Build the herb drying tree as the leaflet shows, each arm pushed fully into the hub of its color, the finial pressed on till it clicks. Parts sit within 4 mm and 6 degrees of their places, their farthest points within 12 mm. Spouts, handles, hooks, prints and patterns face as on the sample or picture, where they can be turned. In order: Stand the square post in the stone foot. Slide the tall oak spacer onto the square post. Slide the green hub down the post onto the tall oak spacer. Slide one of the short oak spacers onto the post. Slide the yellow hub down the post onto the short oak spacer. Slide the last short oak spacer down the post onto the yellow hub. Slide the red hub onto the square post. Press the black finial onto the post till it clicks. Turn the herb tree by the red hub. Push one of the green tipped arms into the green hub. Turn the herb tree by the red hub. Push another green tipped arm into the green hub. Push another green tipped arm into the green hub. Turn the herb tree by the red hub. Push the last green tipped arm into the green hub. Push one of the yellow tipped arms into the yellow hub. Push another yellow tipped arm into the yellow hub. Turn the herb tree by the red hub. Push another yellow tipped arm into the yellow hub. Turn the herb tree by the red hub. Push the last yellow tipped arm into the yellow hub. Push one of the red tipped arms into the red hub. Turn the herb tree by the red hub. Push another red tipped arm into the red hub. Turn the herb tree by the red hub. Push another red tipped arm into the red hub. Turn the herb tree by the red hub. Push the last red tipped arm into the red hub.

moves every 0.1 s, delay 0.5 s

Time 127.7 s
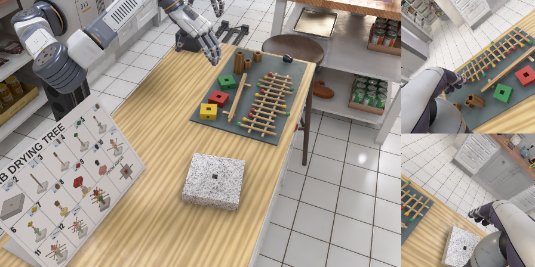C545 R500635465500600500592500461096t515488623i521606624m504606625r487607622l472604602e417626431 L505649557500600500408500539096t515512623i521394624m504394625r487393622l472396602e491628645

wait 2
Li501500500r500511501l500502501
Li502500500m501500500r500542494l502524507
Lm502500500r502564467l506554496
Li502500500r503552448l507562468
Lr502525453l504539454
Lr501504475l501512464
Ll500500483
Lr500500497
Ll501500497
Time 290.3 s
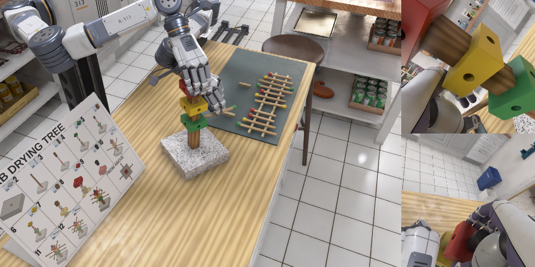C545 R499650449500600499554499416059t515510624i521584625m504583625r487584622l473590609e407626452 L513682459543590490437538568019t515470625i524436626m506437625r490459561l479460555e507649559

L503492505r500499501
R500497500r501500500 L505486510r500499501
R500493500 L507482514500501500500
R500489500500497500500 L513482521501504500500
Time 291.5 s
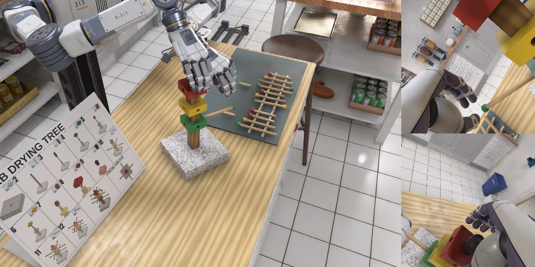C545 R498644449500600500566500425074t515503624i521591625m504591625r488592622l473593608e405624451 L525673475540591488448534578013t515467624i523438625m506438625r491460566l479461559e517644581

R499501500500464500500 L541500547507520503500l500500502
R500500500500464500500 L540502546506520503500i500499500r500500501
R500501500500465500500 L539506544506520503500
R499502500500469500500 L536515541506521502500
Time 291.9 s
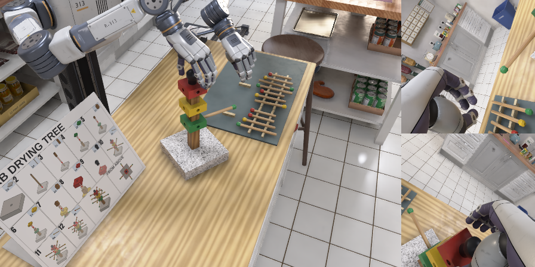C545 R498643449500600500592500461074t515503624i521591625m504591625r488592622l473593608e400627448 L540672494534593487470524592004t516460622i523441624m506441624r490460563l479461557e519640605

R498504500500474500500 L532524537507521502500
R498506500500478500500 L529536533507521502500
R498507500500479500500t500505500i500495500m500495500r500495500l500496501 L527543529507520503500
R497510500500482500500 L524548527507520502500
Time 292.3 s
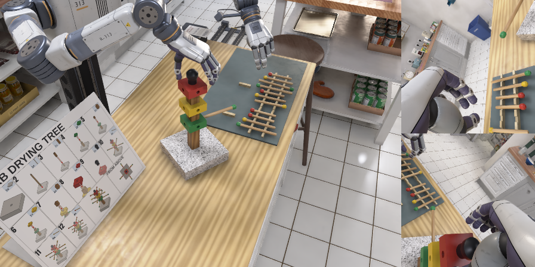C545 R498643449500600500600500509074t515503624i521591625m504591625r488592622l473593608e401631448 L556673512527595487495515599014t515468624i523439625m506439625r490460566l479461559e518640619

R497511501500486500500t500505500i500495500m500495500r500495500l500496501 L522547525507519502500e502513475
R497511501500491500500t500499500i500495500m500495500r500495500l500494500 L519543521505516501500e502511474
R498507500500495500500i500495500m500495500r500495500l500494500 L515536516504512501500
R498504500i500495500m500495500r500495500l500495500 L509526510503507500500
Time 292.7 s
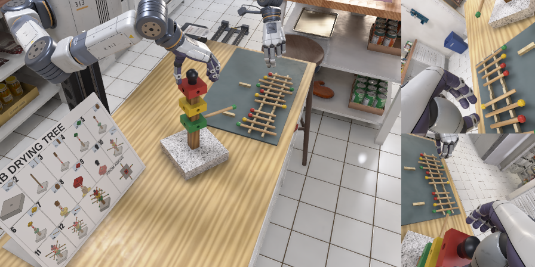C545 R497645450500600500591500541072t515503624i521590625m504591625r488591622l473592608e404632450 L568685526520597489522507597014t515468624i523439625m506439625r490460566l479461559e518645618

Ri500495500m500495500r500495500l500495500 L505515505502504500500
Ri500495500m500495500r500495500l500494500 L502507502
R499500500i500495500m500495500r500495500
Ri500495500m500495500r500495500l500495500 L500500500
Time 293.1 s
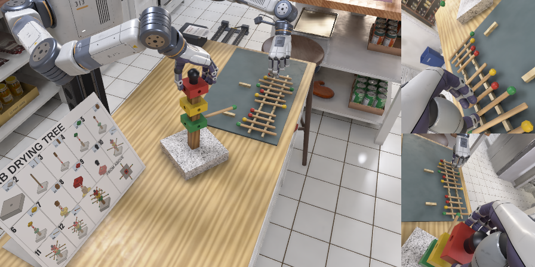C545 R496649450500600500584500554063t515506624i521583625m504584625r488584622l473584609e405634450 L575703534515598492543501590014t515468624i523439625m506439625r490460566l479461559e518650609

Ri501500500m500495500r500495500l500494500
Ri500501500m500495500r500495500
Rt500503500i500499500m500499500r500495500
R500500500500502500500t500516500i499492499m500498499r500499500
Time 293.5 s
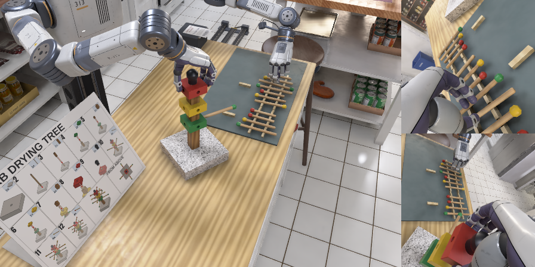C545 R496650450500600500584500554058t515504624i521578625m504578625r488578622l473578609e405634450 L577707536515599493546500589014t515468624i523439625m506439625r490460566l479461559e518652605

R501500500500506500500t501530497i499485497m500495498r500497499
R501500500500512500500t502539494i499482496m501491497r500495499e492499494
R501499501500518500500t501536494i500481496
R501499501500525500500t502537493i500479495m500488497l500498500
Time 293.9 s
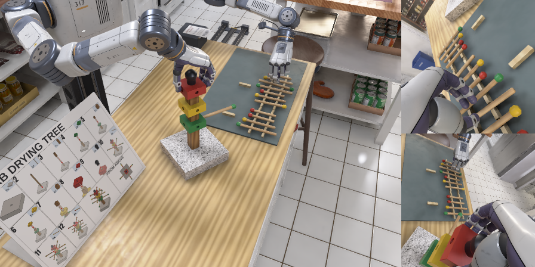C545 R496650450500600500584500554058t515503624i521577625m504574626r488573622l473572609e405634450 L577707536515599493546500589014t515468624i523439625m506439625r490460566l479461559e518652605

R501499500500529500500t506537493r501493498
R501499499500532500500t511537494i499481496
R501499498500533500500t515538494i499483496l500498500
R502499500500533500500
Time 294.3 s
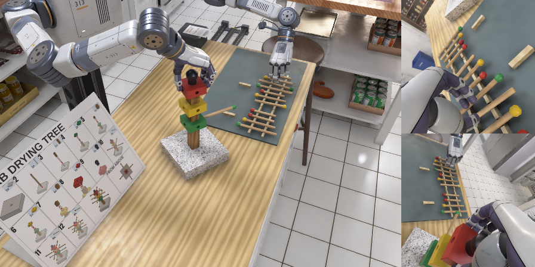C545 R496650450500600500591500542053t512507624i521575625m505574625r487576622l472572609e402634448 L577707536515599493546500589014t515468624i523439625m506439625r490460566l479461559e518652605

R503499500500533500500t514539493r500493499
R503499500500533500500e502489502
R502499500500533500500
R502499500500533500500
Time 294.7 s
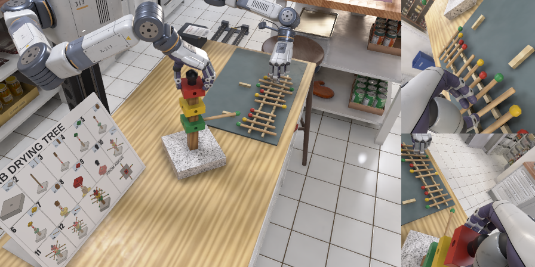C545 R497650450500600500600500504053t509506624i522573626m505574626r488577622l472570609e398634446 L577707535515599493546499589014t515468624i523439625m506439625r490460566l479461559e518652605

R502499499500532500500
R502499499500532500500t510538493i499481495m499489497
R502499499500533500500
R502499499500533500500e519488515
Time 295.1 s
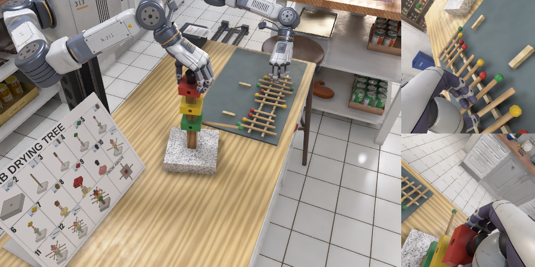C545 R498650450500600500592500462053t513506624i522574626m505574626r488576622l472569609e399631446 L577707536515599493546500589014t515468624i523439625m506439625r490460566l479461559e518652605

R501499499499531500500
R500499499499527500500
R500499499500522500500
hold
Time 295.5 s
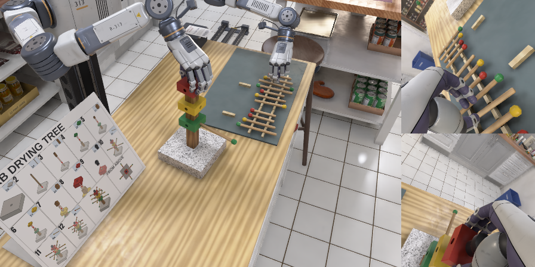C545 R498650449500600501569501427053t514506624i522574626m504573626r488576622l472569609e404628450 L577707536515599493546499589014t515468624i523439625m506439625r490460566l479461559e518652605

R500499500500502500500
R500499500499492500500
R499499501500487500500
R500499501500487500500
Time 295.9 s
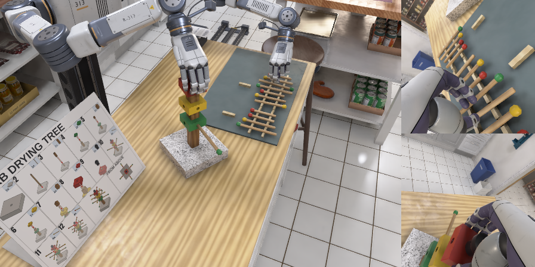C545 R499650449500600500539500408053t515506624i522575626m504573626r488575622l472569609e410625455 L577707536515599493546499589014t515468624i523439625m506439625r490460566l479461559e518652605

R500499501500491500500
R500500501500495500500t499537493i499478495m500491497r500496499
hold
Rt496537493
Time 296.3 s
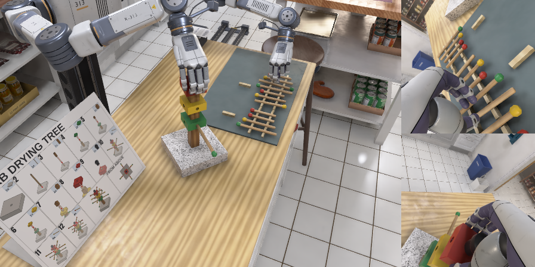C545 R499650449500600500545500411052t520507624i521575626m504572626r488573621l472569609e409626454 L577707536515599493546500589014t515468624i523439625m506439625r490460566l479461559e518652605

R500500500
Rt496537493
hold
Rt496537493m501491497
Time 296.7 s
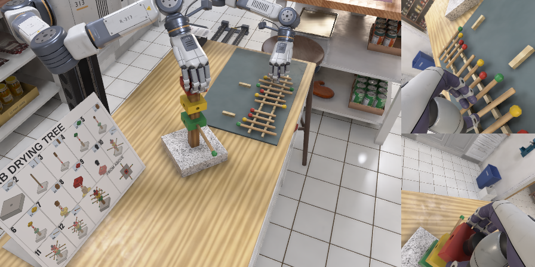C545 R499649449500600500553500415052t522507624i520576626m503572625r488572621l472569609e407626453 L577707536515599493546500589014t515468624i523439625m506439625r490460566l479461559e518652605

L499499501
Rt495537493i501478495l501499500
hold
L500500500
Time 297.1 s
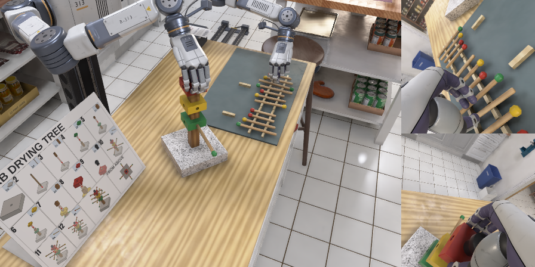C545 R499649449500600500553500415052t520507624i520576626m503572625r488572621l472569609e408626453 L577707536515599493546500589014t515468624i523439625m506439625r490460566l479461559e518652605

hold
hold
L500502500
L501505500
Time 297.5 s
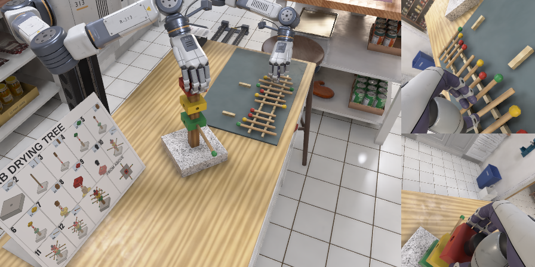C545 R499649449500600500553500415052t517507624i521576626m504573625r488574621l472570609e408626453 L577706536515599493546499589014t515468624i523439625m506439625r490460566l479461559e518652606

L501510500
Rt497537493 L501513499499500500500
L501515499
L501514499
L501511500
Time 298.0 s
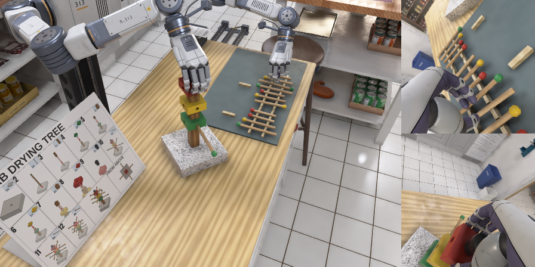C545 R499649449500600500553500415052t516507624i521575626m504573625r488574621l472570609e408626453 L577707536515599493546500589014t515468624i523439625m506439625r490460566l479461559e518652606

R500500500 L501507500
hold
hold
L500502500
